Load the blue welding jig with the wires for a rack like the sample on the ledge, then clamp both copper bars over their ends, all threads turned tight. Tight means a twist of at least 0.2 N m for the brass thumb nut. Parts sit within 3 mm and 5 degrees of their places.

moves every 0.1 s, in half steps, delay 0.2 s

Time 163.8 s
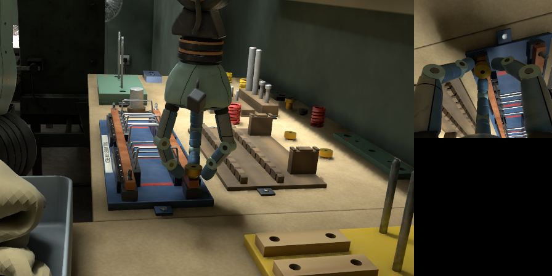C518 R500565414500600500413500550029t500477647i519511647m480511646e420475433

hold
Rt500506500i495497500m504498500
Rt500500499i500499500m504498500
Rt500505497i495497497m504498498
Rt500512494i487492492m512493493
Rt500518492i480489488m518489489
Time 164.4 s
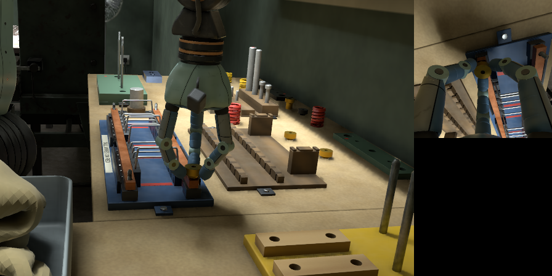C518 R500565414500600500413500550022t500481647i516510647m484509647e420475433

hold
R500498500500524500500
R500498500500568500500i483488490
R500500500500598500500
R500500500500606500500t500517492i482487489m517488489
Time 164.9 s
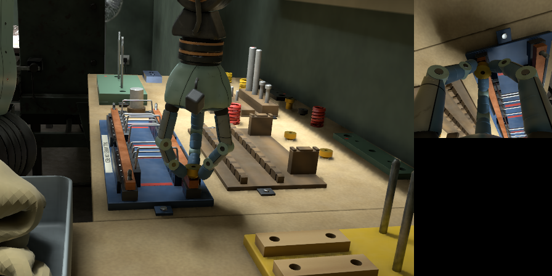C518 R500565414500600500421500562019t500482647i514510646m485509646e420475433

R500498500500606500500t500518491i480487487m519487488
R500500500500608500500
R500500500500608500500
R498498500500608500500
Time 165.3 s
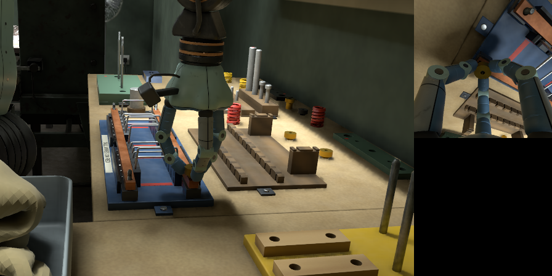C518 R500565414500600500489500599018t500482647i514509646m486509646e420475433

R498500500500608500500
R498500500500608500500
R498498500500608500500
R498500500502606500500
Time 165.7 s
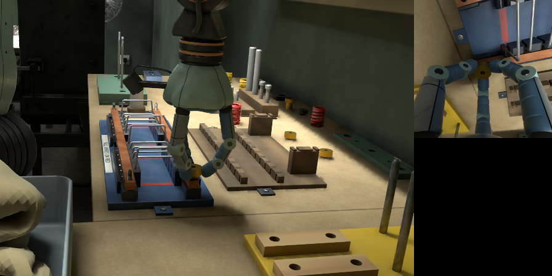C518 R500565414500600500566500575018t500483647i514509646m485509646e420475433

R498500500502606500500
R498500500500610500500i481486488m519486487
R498500502500610500500
R498500502500608500500
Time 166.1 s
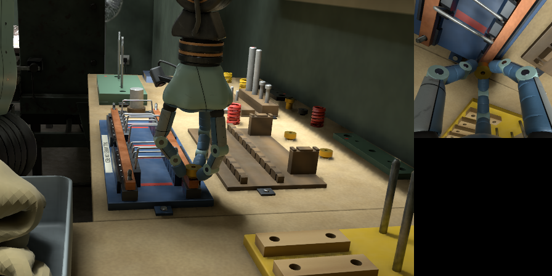C518 R500565414500600500600500504018t500483646i514510646m485509646e420475433

R498500502500606500500
R498500502500608500500
R498500502500608500500
R500500502500608500500i481485487
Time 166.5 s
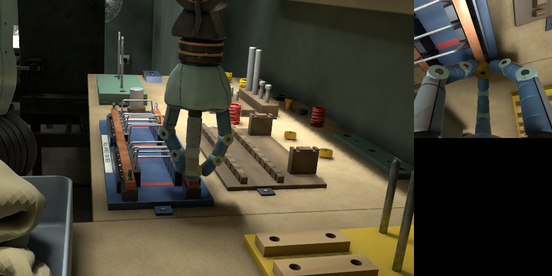C518 R500565414500600500572500430018t500483646i514510646m485509646e420475433

R500500502500608498500
R500500502500608498500
R500500502500608500500
R500500502500610500500
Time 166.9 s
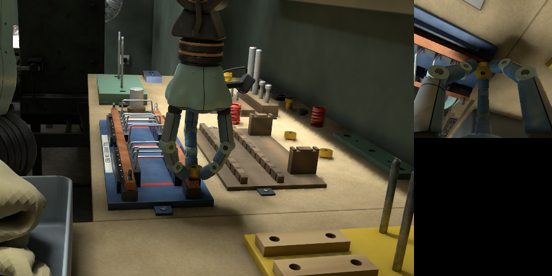C518 R500565414500600500498500400018t500483646i514510646m485509646e420475433

R500500502500608500500
R500500502500606498500
R500500502500608498500
R500500502500606500500
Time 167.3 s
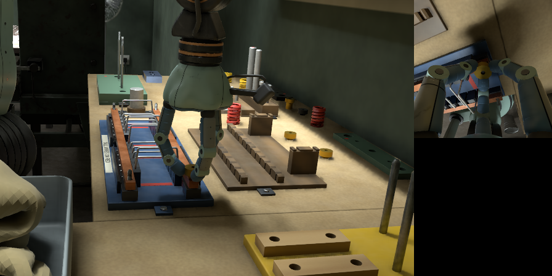C518 R500565414500600500425500434018t500483646i514509646m486509646e420475433

R500500500500582500500
R500500500500542500500
hold
hold
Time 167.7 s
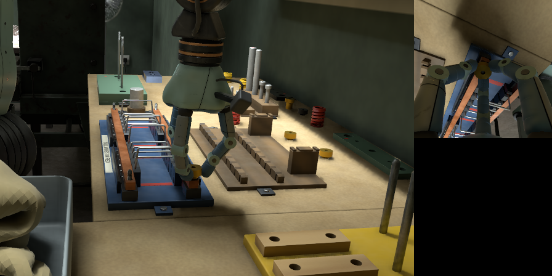C518 R500565414500600499400500494018t500483647i515509646m486509646e420475433

Rt500514494i485488491m514489491
Rt500505498i495496497m505496497
Rt500499500i501500500m499501500
Rt500497500i503502500m497502500
Rt500497500
Rm498501500
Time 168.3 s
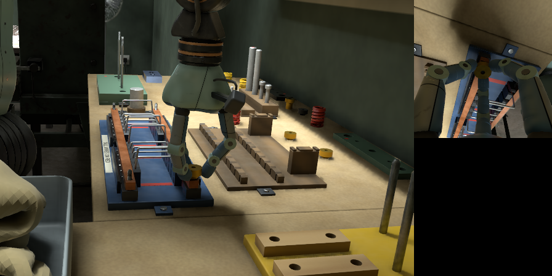C518 R500565414500600500400500496022t500481647i516510647m484510646e420475433

hold
Rm498501500
R500498502500492500500
R500492502500452500500m497501500
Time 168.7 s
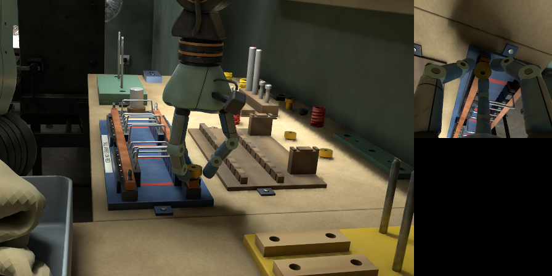C518 R500565414500600500400500496025t500478647i518511646m483511646e420475433

R500488500500408500500
R500486500500386500500m499500501
R500486500500382500500m501500501
R500492500500386500500t500499499i501500500m501500500
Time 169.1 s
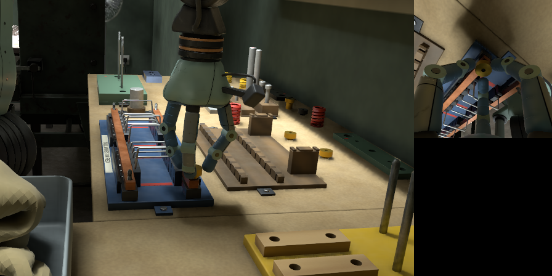C518 R500563414500600500419500441027t500478647i518511646m481511646e419475433

R500498500500386500500m500499500
R500500500500384500500t500499500m499500500
R500500498500384500500
R500500500500382500500
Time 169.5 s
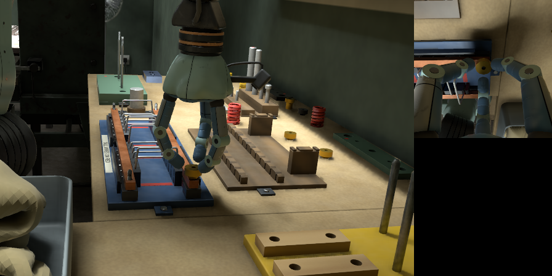C518 R500562414500600500493500400028t500478646i519511646m481511646e419475433

R500500500500384500500
R500500500500384500500
R500500500500384502500
R500500500500384502500
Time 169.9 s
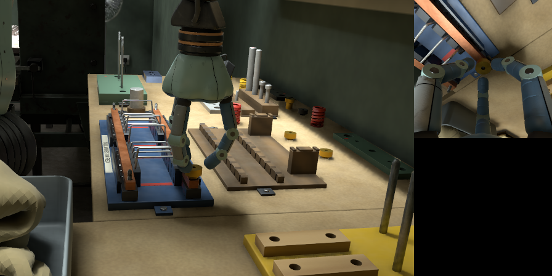C518 R500562414501600500573500431029t500477647i519511646m481511646e418475433

R500500500500386500500
R500500500500386500500
R500500500500386500500
R500500500500382500500
